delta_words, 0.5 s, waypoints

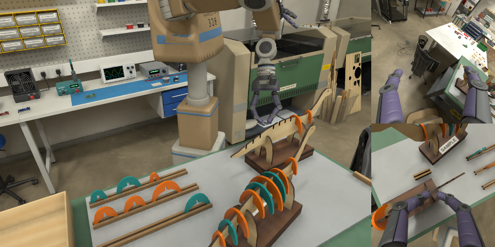R 247 412 741, -5 90 -43, -100 -3 6, 13, tips 0 -15 146, 0 14 146. L 531 182 1308, 61 52 -60, -42 -43 -80, 126, tips 0 75 146, 0 -74 147. Base. Camera 619, -3 49 87, 100 6 0

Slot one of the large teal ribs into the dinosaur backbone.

R left 103 down 26 near 98 tipnear 1 cw 34 tipright 1 close 1t500501500i500500500 L near 1 tipaway 0 B500500500
